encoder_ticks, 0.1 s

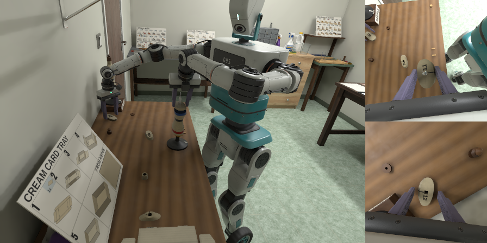R joints 81 46 -107 44 -77 70 -116, 557 -485 25, 0 0 -100, 92 39 0, 68. L joints 96 18 -88 110 -75 70 -19, 323 -77 234, -13 -37 -92, -94 35 0, 52. Torso joints 401. Base. Camera 821 744 667, -47 -74 -48, -86 50 7
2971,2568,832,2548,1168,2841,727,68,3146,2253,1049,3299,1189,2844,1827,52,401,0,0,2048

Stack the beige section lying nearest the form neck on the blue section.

2959,2561,834,2537,1170,2832,723,68,3135,2254,1039,3302,1174,2835,1827,43,401,0,0,2048
